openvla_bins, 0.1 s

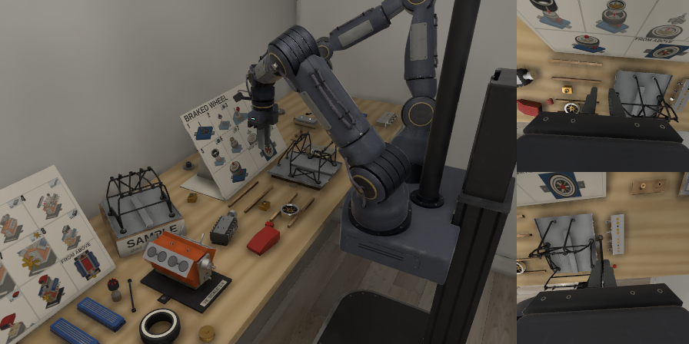R 216 -205 1475, 3 86 51, 52 -45 73, 3. L 18 -92 1349, 3 86 50, 53 -44 73, 20. Base. Camera 751, -3 -87 -50

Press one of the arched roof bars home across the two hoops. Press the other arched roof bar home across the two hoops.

127 137 115 128 128 128 0 117 134 122 128 128 128 47 128 128 128
